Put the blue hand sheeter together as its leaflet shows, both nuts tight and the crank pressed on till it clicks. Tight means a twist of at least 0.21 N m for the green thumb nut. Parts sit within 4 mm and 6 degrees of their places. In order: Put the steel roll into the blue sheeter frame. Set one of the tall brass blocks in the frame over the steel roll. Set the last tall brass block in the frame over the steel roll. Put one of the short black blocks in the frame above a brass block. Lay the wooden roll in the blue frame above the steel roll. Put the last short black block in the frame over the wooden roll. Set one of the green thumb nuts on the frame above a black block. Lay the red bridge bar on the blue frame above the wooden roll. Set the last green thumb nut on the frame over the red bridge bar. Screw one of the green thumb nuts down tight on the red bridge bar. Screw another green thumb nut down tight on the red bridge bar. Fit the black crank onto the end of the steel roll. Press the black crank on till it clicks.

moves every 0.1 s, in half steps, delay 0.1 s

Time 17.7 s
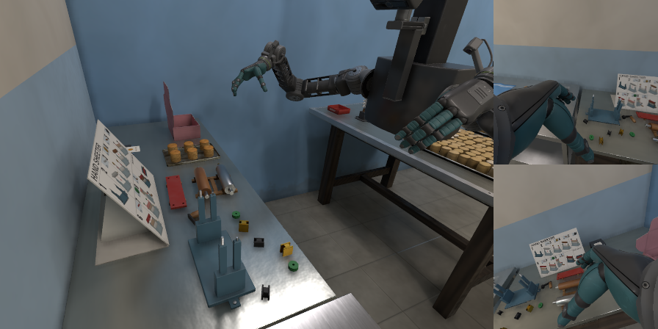C528 R505559515502564423400506503096t515488623i521606624m504606625r487607622e569580615 L583547376452581533566509575096t515512623i521394624m504394625r487393622e701558374

hold
B504500503
B514500510
B528500519
B542500528
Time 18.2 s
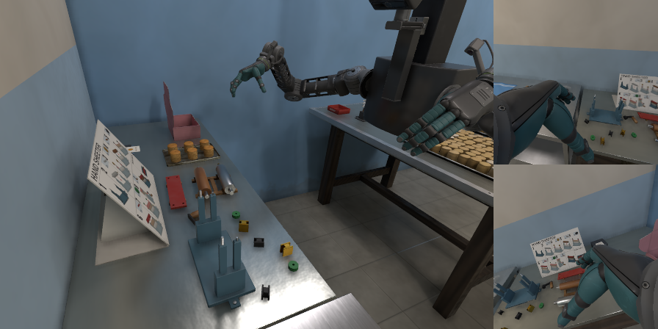C528 R499560506505564423400506499096t515488623i521606624m504606625r487607622e562580610 L582547371451581531563509577096t515512623i521394624m504394625r487393622e699558373

B553499535
B561497540
B564495542
B563493542
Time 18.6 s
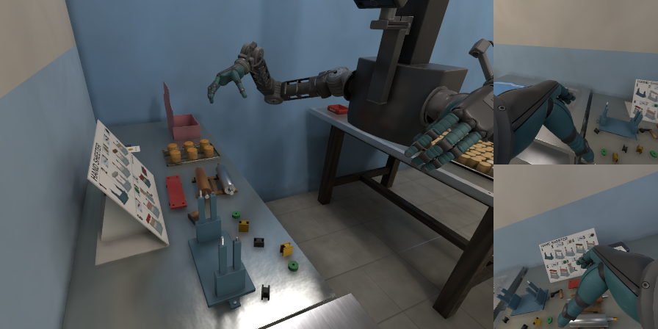C528 R480559482512564424401506489096t515488623i521606624m504606625r487607622e529580590 L575547355448581526555509583096t515512623i521394624m504394625r487393622e692559369

B558492540
B550492535
B540492528
B527494519
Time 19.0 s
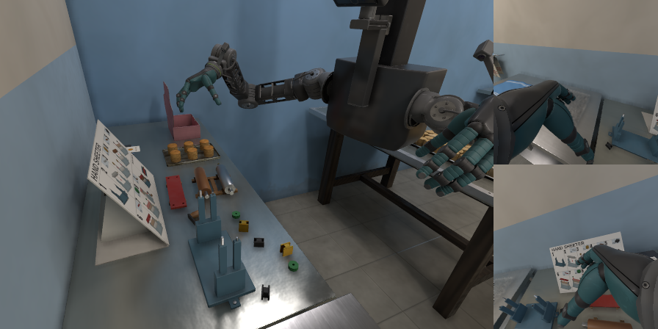C528 R462559457520564426402506479096t515488623i521606624m504606625r487607622e500580570 L570547341445581520546509588096t515512623i521394624m504394625r487393622e685559367

hold
hold
hold
hold
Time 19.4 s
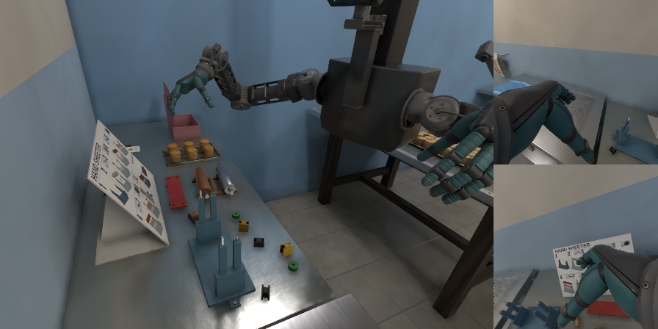C528 R461560454521564426403507478096t515488623i521606624m504606625r487607622e497580567 L571547340446582520545508589096t515512623i521394624m504394625r487393622e685558367

hold
hold
hold
hold
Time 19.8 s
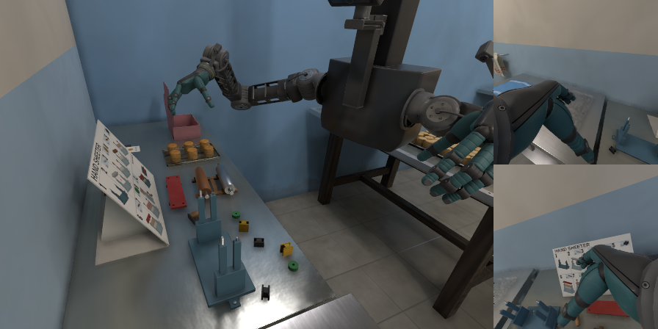C528 R460559454521564426403506478096t515488623i521606624m504606625r487607622e497580567 L570547340445581520545509589096t515512623i521394624m504394625r487393622e685558367

hold
hold
Ri501500500r500495501
Rm501500500r500472499
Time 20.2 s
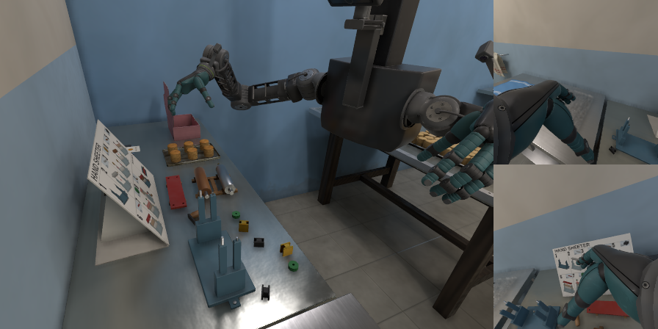C528 R460559454521564426403506478096t515488623i522605624m504606625r487604622e497580567 L570547340445581520545509589096t515512623i521394624m504394625r487393622e685558367

Ri502500500m502500500r501440477
Rr502441452
Rr505466451
Rr502492467
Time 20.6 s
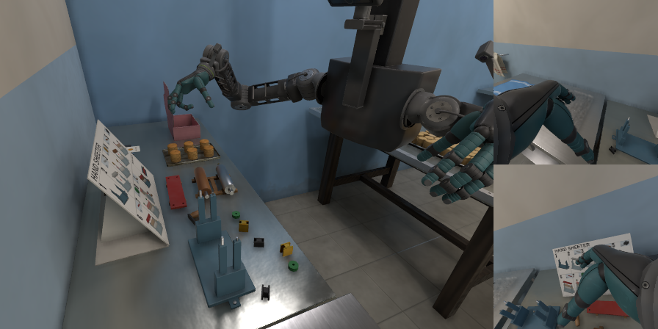C528 R460559454521564426403506478096t515488623i523606624m506606625r490540575e497580567 L570547340445581520545509589096t515512623i521394624m504394625r487393622e685558367

Rr500499487
Rr500500494
hold
Rr500500499 Li501500500r500505501
Lm501500500r500528499
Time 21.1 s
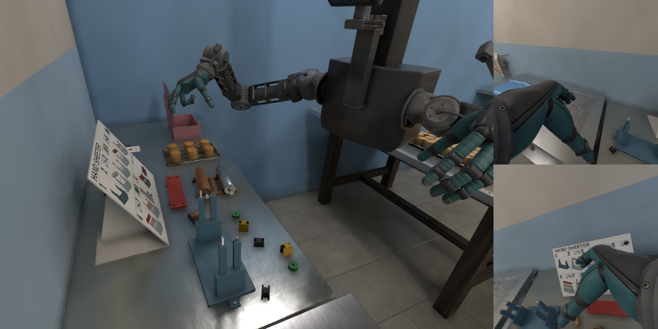C528 R460559454521564426403506478096t515488623i523606624m506606625r490540566e497580567 L570547340445581520545509589096t515512623i521394624m504394625r487394622e685558367

Li502500500m502500500r501560478
Lr502559452
Lr504535447
Lr502508469
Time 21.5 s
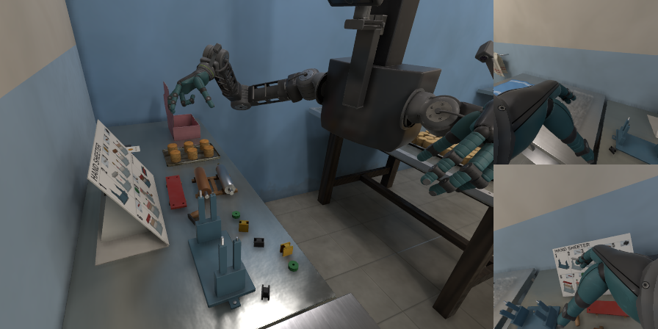C528 R460559454521564426403506478096t515488623i523606624m506606625r490540566e497580567 L570547340445581520545509589096t515512623i523395624m506394625r490458589e685558367

Lr500501491
Lr500500496
hold
R503498497497500497500
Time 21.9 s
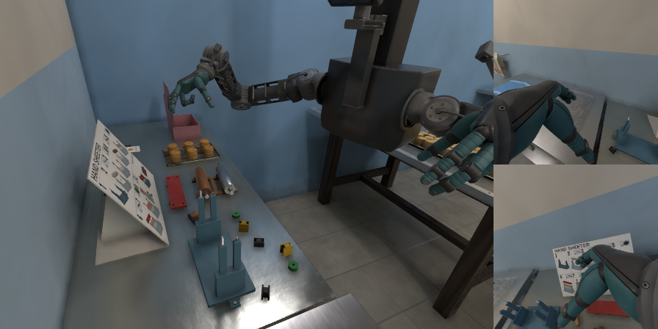C528 R460559454521564426403506478096t515488623i523606624m506606625r490540566e497580567 L570547340445581520545509589096t515512623i523394624m506394625r490460568e685558367

R510496490493498493500
R519492482487496487500e500500500
R527486476482496481500e500498503
R534480472475494474500e501500504
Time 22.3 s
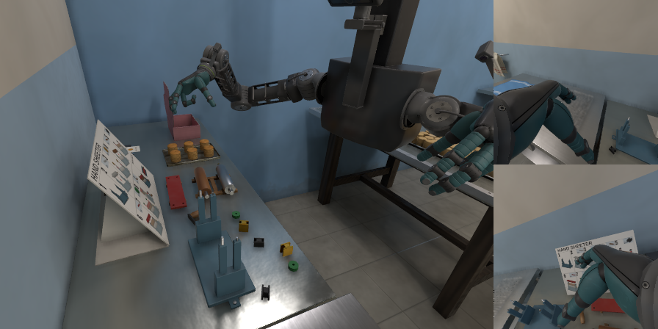C528 R463558451526558423404511475096t515488623i523606624m506606625r490540566e497580567 L570547340445581520545509589096t515512623i523394624m506394625r490460566e685558367

R541476468471492467500e501504499
R548468464465492459500e501504499
R554460464462490450500e500504497
R555452465458490440500e501506499
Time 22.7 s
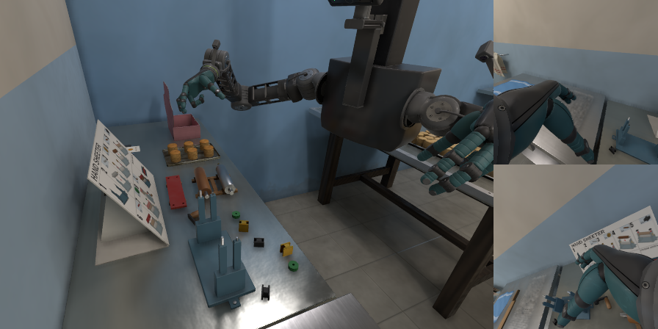C528 R473551444542530414410529466096t515488623i523606624m506606625r490540566e497581566 L570547340445581520545509589096t515512623i523394624m506394625r490460566e685558367

R553442471455490432500e501506499
R550436476455488423500e501506499
R541432485454486413500e503510500
R528428492456486403500e503508500
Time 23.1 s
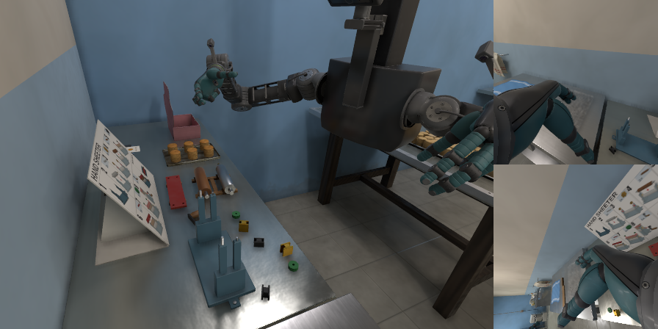C528 R484536438551478417436555446096t515488623i523606624m506606625r490540566e497582566 L570547340445581520545509589096t515512623i523394624m506394625r490460566e685558367

R513428499457484394500e501506499
R494432506458482387500e501508499
R476442510459482381500e501508496
R457456514461482375500e503508497
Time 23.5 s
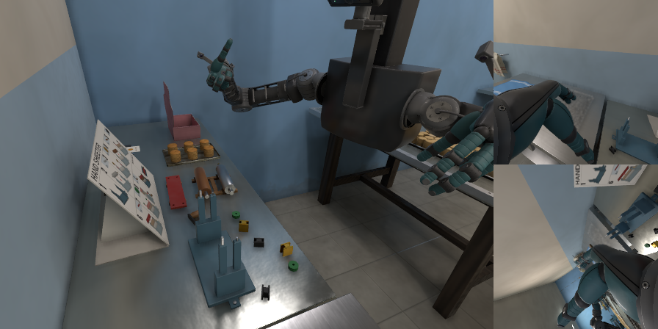C528 R483518440511421440501560420096t515488623i523606624m506606625r490540566e497583566 L570547340445581520545509589096t515512623i523394624m506394625r490460566e685558367

R440476516463482371500e503508500
R426498516464482370500e503506500
R418522513464484367500e501504501
R414548512466488365500e501502501
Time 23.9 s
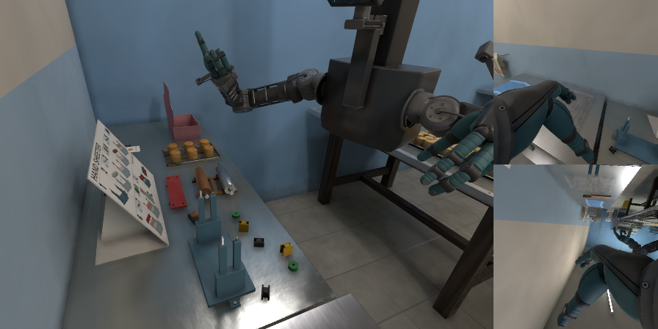C528 R465517444441430458549510413096t515488623i523606624m506606625r490540566e498584566 L570547340445581520545509589096t515512623i523394624m506394625r490460566e684558367

R416574512467492370500e501500504
R426594514470498372500e501498504
R439610515471504374500e500496506
R456622518476512378500e500494506
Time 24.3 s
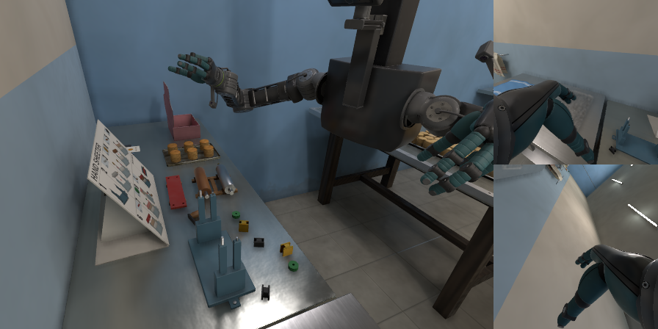C528 R450535446407488465536455419096t515488623i523606624m506606625r490540566e498584566 L570547340445581520545509589096t515512623i523394624m506394625r490460566e685558367

R473632521480518385500e500492506
R491636525484522390500e500492506
R510634530488526397500e500492506
R525628534494530402500e499492504
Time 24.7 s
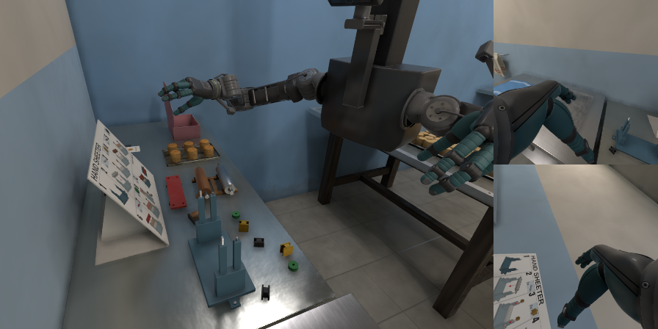C528 R447569452427564475470438428096t515488623i523606624m506606625r490540566e498583568 L570547340445581520545509589096t515512623i523394624m506394625r490460566e684559367

R538620538499534411500e499494504
R549608541503534418500e499494501
R556594546506534427500e500494503
R559580546512534435500e499494504
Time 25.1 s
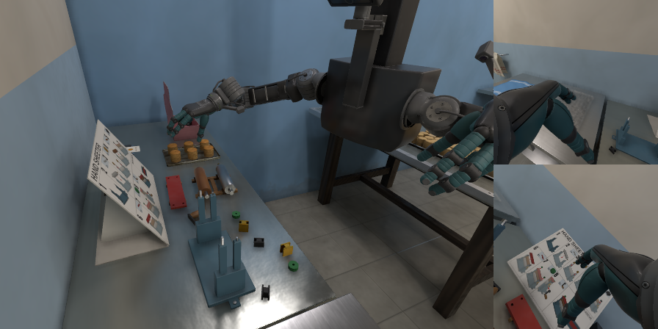C528 R458593461472595488425470441096t515488623i523606624m506606625r490540566e498582569 L570547340445581520545509589096t515512623i523394624m506394625r490460566e684558367

R559568546515532444500e499496501
R556554543515528452500e499494499
R552544541514526458500e500498503
R545532537514522466500e500498500
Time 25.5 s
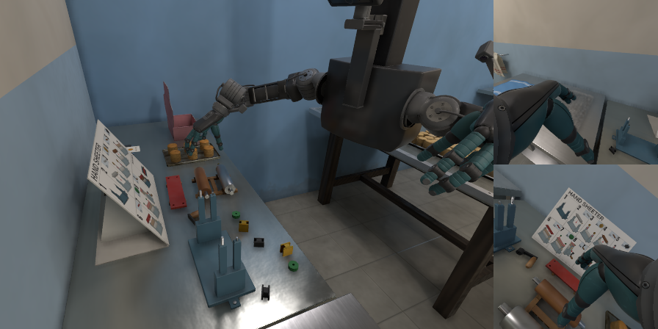C528 R470605470503600499410502456096t515488623i523606624m506606625r490540566e498581570 L570547340445581520545509589096t515512623i523394624m506394625r490460566e684559367

R538526533514518472500e500502500
R531520526513514479500e499498499
R522512520510510485500
R514506511506506492500
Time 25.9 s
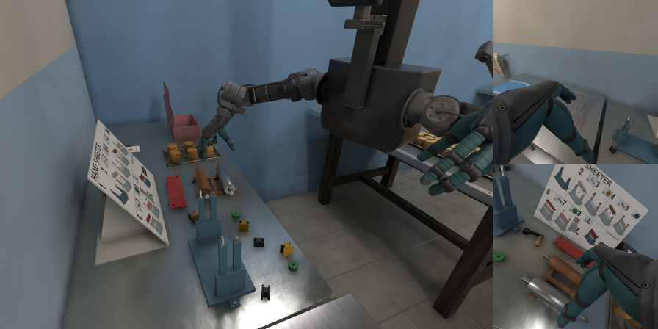C528 R479610477522597506408523469096t515488623i523606624m506606625r490540566e498580570 L570547340445581520545509589096t515512623i523394624m506394625r490460566e684559367

R506504506
R501502501501500499500
hold
hold
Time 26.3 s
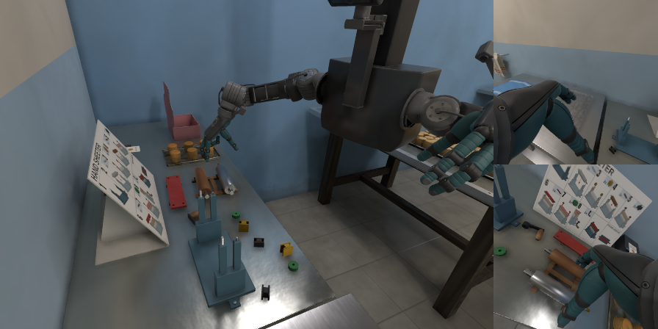C528 R480610478525597508408526471096t515488623i523606624m506606625r490540566e498580570 L570547340445581520545509589096t515512623i523394624m506394625r490460566e684559367

R500534500t500506501i500490501m500493500 L490518510492514500500t500494501i501509501m500507500
R500564500t500512501i500485501m500488500 L481534521483526500500t500488501i501515501m500512500
R500558503t500513501i501486501m500488500 L477544528480532500500t500487501i500514501m500512500
R499526501t500513500i501489500m500488500 L479542527479532498500t500487500i500511500m500512500
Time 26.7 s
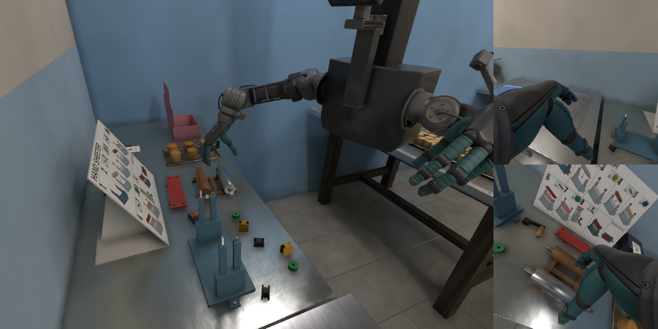C528 R480619478525597508408526471084t515496624i523593625m506598625r490540566e500583572 L568552343448583520555515582084t515504624i524406626m506403625r490460566e681569366

Rt500511500i500496500m500489500 L477542525479532498500t500488500i500511500m500512500
Rt500506500i500496500m500495500 L476542524480534500500t500487500i500511500m500512500
Rt500504500i500497500m500495500 L477542525480534500500t500487500i500511500m500512500e493530504
Rt500507500i500496500m500498500r500500499 L477544525480532500500t500489500i500511500m500512500e496524504
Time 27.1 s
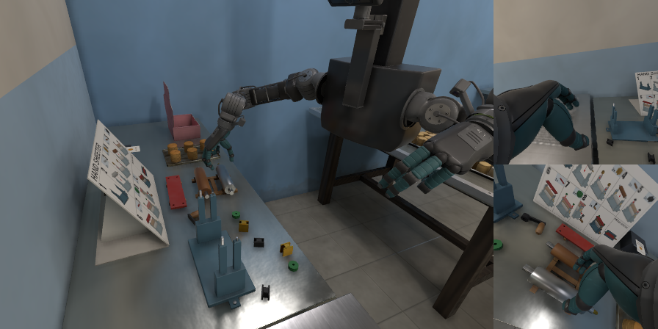C528 R480620478525597508408526471063t515508624i524586626m506587625r490540566e500583572 L563562349454586519575527561052t515487624i524421626m506419625r490460566e679577367

Rt500501500i500499500r500501500 L477542528480532500500t500491500i500505500m500507500
Rr500500501 L476542527480532500500t500498500i500504500m500505500
Rr500500501 L477542525479532498500t500498500m500503500
L477542525479532498500t500499500i500503500
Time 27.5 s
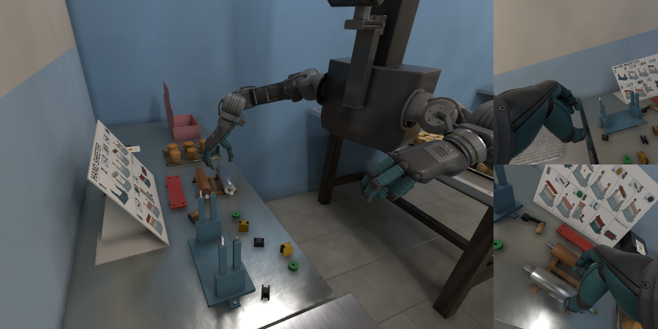C528 R480620478525597508408526471060t515510624i524584626m506585625r490540566e500583572 L559570354457589517585533540038t515480624i524428626m506427625r490460566e677581367

L477542525480534500500t501490498i499506498m500505498r500500498
L479542527480534500500t500497499i500502499m500502499r500500499
L479542527480532500500t500501500i500498500m501499500r500500501
L477542525480532500500t499504501r500500501
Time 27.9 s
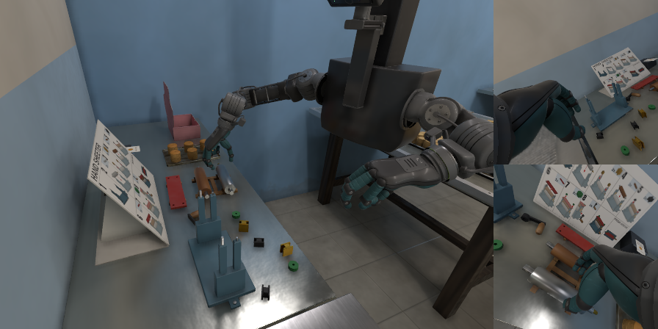C528 R480620478525597508408526471060t515509624i524584626m506585625r490540567e500583572 L554579359462591513592537513028t516474623i523432624m506431624r490460565e674585367

L477544525480532500500r500500501
L477542525480532500500
L479544527480532500500
L477542528480532500500
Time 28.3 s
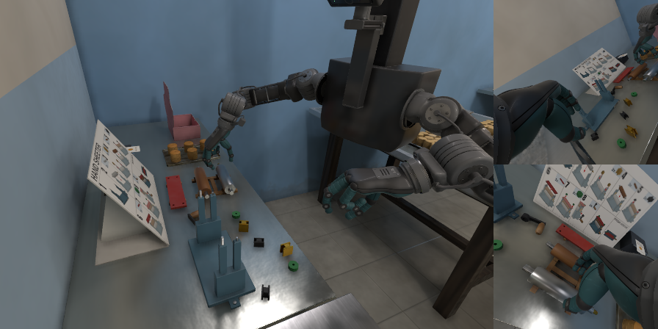C528 R480620478525597508408526471060t515509624i524584626m506585625r490540567e500583572 L549589365464593508591537483034t515478624i524429625m507428625r490460566e668590367

L479544527479532498500
L479542527477532500500
L479542527480534500500
L479542527480534500500
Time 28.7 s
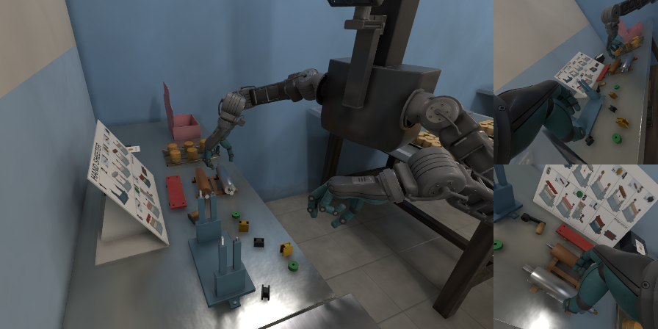C528 R480620478525597508408526471060t515509624i524584626m506585625r490540567e500583572 L545597370465594502585533459034t515478624i524429625m507428625r490460566e662595368

L477542525479532498500
L479544527479532498500
L479544527480532500500
L479544527480532500500
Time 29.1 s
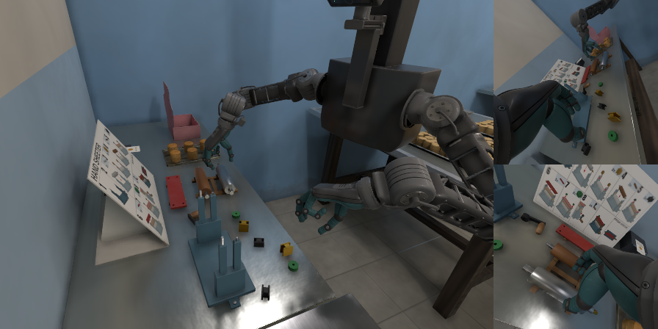C528 R480620478525597508408526471060t515509624i524584626m506585625r490540567e500583572 L541606376466594497573524436034t515478624i524429625m507428625r490460566e655598368

L479542527479532498500
L479542527479532498500
L479542527480532500500
L479542527480532500500
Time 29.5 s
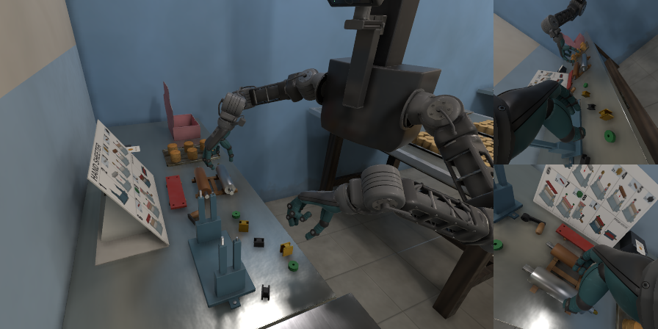C528 R480620478525597508408526471060t515509624i524584626m506585625r490540567e500583572 L536615381465593491555513418034t515478624i524429625m507428625r490460566e647601369

L479540527480532500500
L480538522483528500500
L487524515489518500500
L496512507494508500500
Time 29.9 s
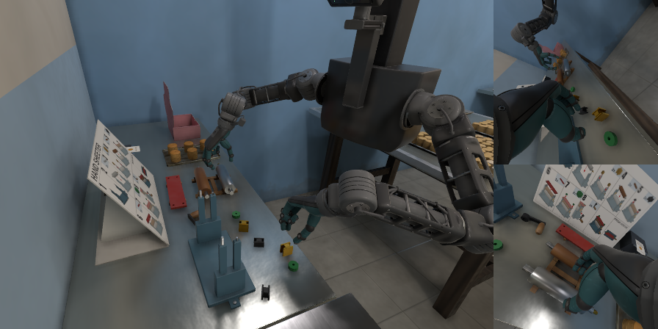C528 R480620478525597508408526471060t515509624i524584626m506585625r490540567e500583572 L532623386462592487537502407034t515478624i524429625m507428625r490460566e641603370

hold
L500502500
L500500500500500500500
hold
R501504499 L500504503
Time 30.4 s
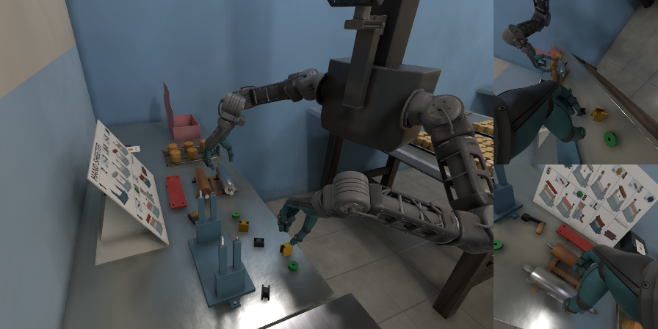C528 R480620478525597508408526471060t515509624i524584626m506585625r490540567e500583572 L532624387462591486534500406034t515478624i524429625m507428625r490460566e641603370

R503526497500502500500 L500522511
R506548497 L501544521499498499500
R507558499500502500500 L503554523
R507554501 L503552520
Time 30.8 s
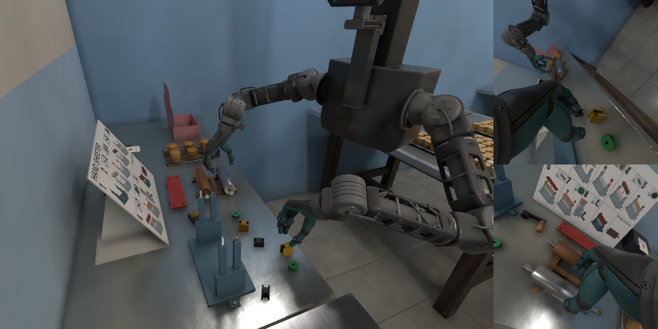C528 R481627478525597508408526472060t515509624i524584626m506585625r490540567e501586572 L532630389462592485535500406034t515478624i524429625m507428625r490460566e642606372

R507546501 L500546511
R507538501t500506500i500495500m501494500 L500538503t500494500i500505500m500505500
R507526501t500512500i500489500m501488500 L500526500t500488500i500511500m500511500
R504514501t500512500i500488500m500488500 L500514500t500488500i500512500m500511500
